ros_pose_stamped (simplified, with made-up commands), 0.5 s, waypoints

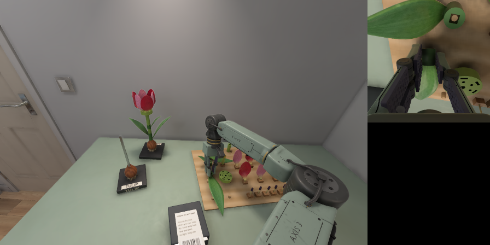R 714 3 39, -26 -3 -96, 47 -88 -10, 19. Base. Head 14 31. Camera 243 22 591, 83 21 -52, 24 -97 0
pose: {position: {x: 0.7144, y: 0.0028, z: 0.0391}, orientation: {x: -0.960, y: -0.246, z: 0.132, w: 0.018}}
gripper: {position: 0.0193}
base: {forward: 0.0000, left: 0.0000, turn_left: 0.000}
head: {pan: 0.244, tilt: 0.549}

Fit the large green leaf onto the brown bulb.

pose: {position: {x: 0.7117, y: 0.0118, z: 0.0993}, orientation: {x: -0.964, y: -0.225, z: 0.137, w: 0.033}}
gripper: {position: 0.0113}
base: {forward: -0.0001, left: 0.0000, turn_left: 0.000}
head: {pan: 0.242, tilt: 0.549}
